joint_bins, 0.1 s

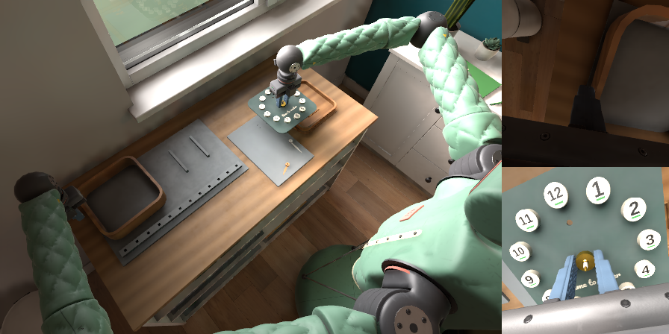R joints 96 49 -96 111 -87 87 76, 728 -195 105, 0 1 -100, -22 -97 -1, 24. L joints 100 57 -105 71 -83 85 11, 894 603 92, 0 0 -100, -3 -100 0, 0. Torso joints 528. Base. Camera 302 452 968, 32 -36 -88, -73 -69 1

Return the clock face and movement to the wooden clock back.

128 136 129 130 127 129 123 0 128 128 128 128 128 128 128 0 128 128 128 128
